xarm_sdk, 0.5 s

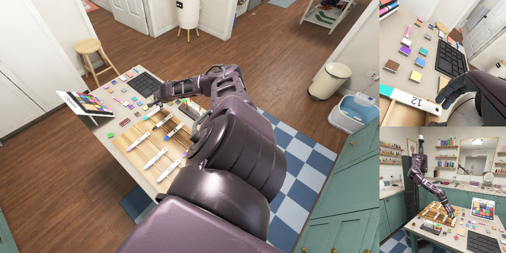R 458 -502 61, 5 3 -100, 80 -60 2, 26, tips 13 20 104, 20 59 105, 5 59 105, -8 34 55, -18 33 50. Base. Head -64 56. Camera 82 -67 705, 24 -50 -83, -90 -44 0
arm.set_servo_cartesian([458.1, -502.1, 60.6, 178.9, -3.0, 52.9])
arm.set_gripper_position(276)
arm.move_thumb(12.5, 20.0, 104.3)
arm.move_index(19.8, 58.7, 104.9)
arm.move_middle(5.1, 58.8, 105.3)
arm.move_ring(-8.0, 33.5, 55.1)
arm.move_little(-18.0, 32.7, 49.7)
base.move(0.0, 0.0, 0.0)
head.move(-64.2, 55.9)

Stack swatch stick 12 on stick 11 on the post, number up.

arm.set_servo_cartesian([492.4, -481.1, 29.3, 179.0, -2.9, 70.7])
arm.set_gripper_position(275)
arm.move_thumb(12.5, 20.1, 104.3)
arm.move_middle(5.1, 59.5, 105.4)
arm.move_ring(-8.0, 33.4, 55.1)
arm.move_little(-17.4, 32.6, 49.0)
base.move(0.0, 0.2, 0.0)
head.move(-64.1, 55.9)
